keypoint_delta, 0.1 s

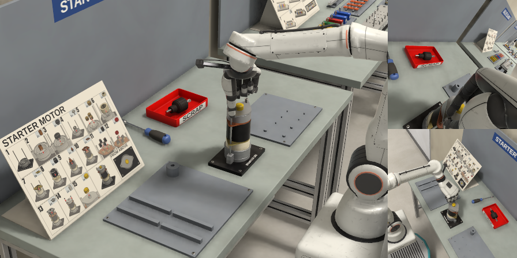R 114 902 1621, -1 100 1, 7 -1 100, 0, tips 19 53 176, 23 82 178, 9 61 97, -14 57 85, -31 58 77. Base. Camera 1109, 0 51 86, 100 0 0

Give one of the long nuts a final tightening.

R500500500501500495501500504t500497500i499503500m500500500r500500500l500500500 B500500500
